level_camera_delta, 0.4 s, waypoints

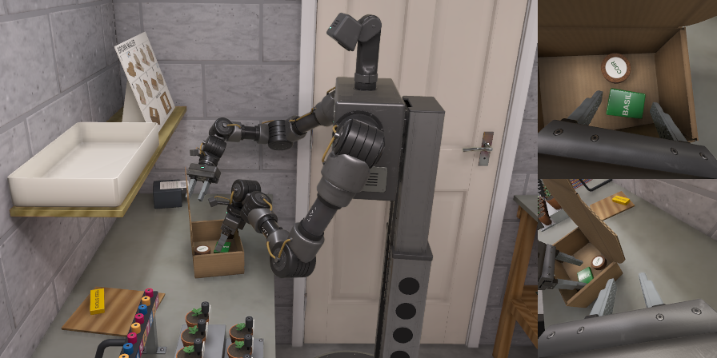R -258 737 1678, -28 65 -70, -92 2 39, 40. L -151 828 1525, -40 91 12, 13 -7 99, 83. Camera 871, 0 37 93, 100 -1 0

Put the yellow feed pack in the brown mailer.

R500499499500500500500 L480432468536523543500
